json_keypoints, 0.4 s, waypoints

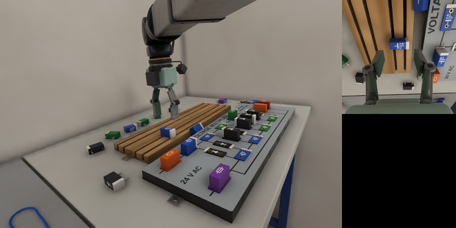R 646 -411 92, -1 0 -100, -100 1 1, 57. Base. Camera 279 -12 256, 63 -72 -30, -77 -63 -9
{"arm": {"points": [646.5, -410.6, 212.1, 684.2, -411.3, 91.9, 607.4, -410.8, 92.3]}, "base": [0.0, 0.0, 0.000]}

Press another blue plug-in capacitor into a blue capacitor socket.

{"arm": {"points": [644.8, -410.2, 181.6, 682.8, -411.3, 61.5, 606.0, -410.8, 61.8]}}
